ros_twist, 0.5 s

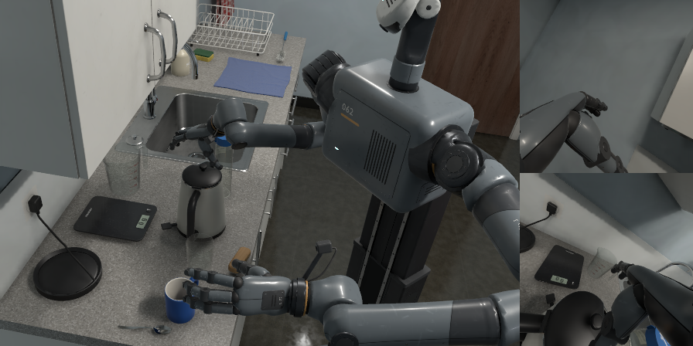R 276 -476 238, -1 -1 -100, 35 -94 1, 96, tips 17 -36 107, 32 130 106, 6 131 107, -21 131 104. L 572 96 457, 27 -93 -26, -92 -17 -35, 96, tips 17 13 122, 29 -106 123, 6 -107 125, -18 -107 121. Camera 928 633 1162, -50 -62 -60, -81 58 8

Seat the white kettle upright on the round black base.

right_twist: {linear: {x: 0.002, y: 0.066, z: -0.042}, angular: {x: 0.00, y: -0.01, z: 0.23}}
right_gripper: {position: 0.096}
right_thumb: {thumb_x: 0.000, thumb_y: 0.000, thumb_z: 0.000}
right_index: {index_x: 0.000, index_y: 0.000, index_z: 0.000}
right_middle: {middle_x: 0.000, middle_y: 0.000, middle_z: 0.000}
right_ring: {ring_x: 0.000, ring_y: 0.000, ring_z: 0.000}
left_twist: {linear: {x: 0.000, y: 0.000, z: 0.000}, angular: {x: 0.00, y: 0.00, z: 0.00}}
left_gripper: {position: 0.096}
left_thumb: {thumb_x: 0.000, thumb_y: 0.000, thumb_z: 0.000}
left_index: {index_x: 0.000, index_y: 0.000, index_z: 0.000}
left_middle: {middle_x: 0.000, middle_y: 0.000, middle_z: 0.000}
left_ring: {ring_x: 0.000, ring_y: 0.000, ring_z: 0.000}
